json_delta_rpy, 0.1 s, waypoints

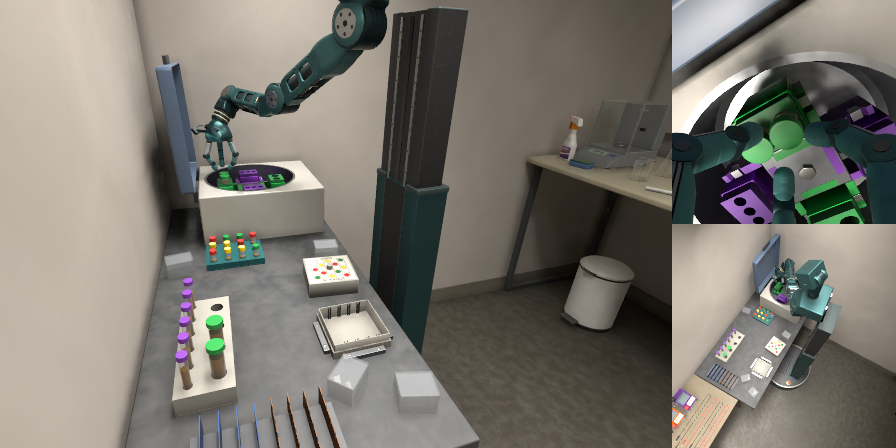R 383 -463 230, -1 0 -100, -91 -42 1, 39, tips 0 -28 152, 24 14 152, -24 14 152. Base. Camera 526 893 610, -37 -83 -42, -92 40 3

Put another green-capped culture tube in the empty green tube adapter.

{"arm": {"position": {"x": -1.8, "y": 21.1, "z": 27.3}, "rotation": {"roll": 0.2, "pitch": -0.6, "yaw": 0.0}, "grip": 0.26, "thumb": {"thumb_x": 0.0, "thumb_y": 0.8, "thumb_z": 0.0}, "index": {"index_x": 0.9, "index_y": -0.1, "index_z": 0.0}, "middle": {"middle_x": 0.7, "middle_y": -0.4, "middle_z": 0.0}}}
